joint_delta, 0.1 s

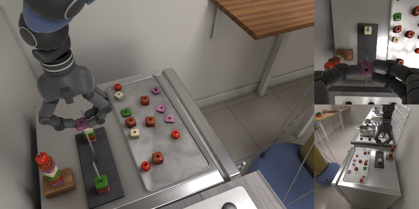R joints 103 2 -126 43 -74 34 -49, 1035 -59 1063, 0 0 -100, -100 -2 0, 23, tips 0 -24 158, 15 21 160, -15 21 161. Torso joints 776. Camera 971 361 1548, -20 -64 -74, -95 31 -1

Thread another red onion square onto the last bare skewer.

R496501502503504494504486t500504498i500498499m500496499
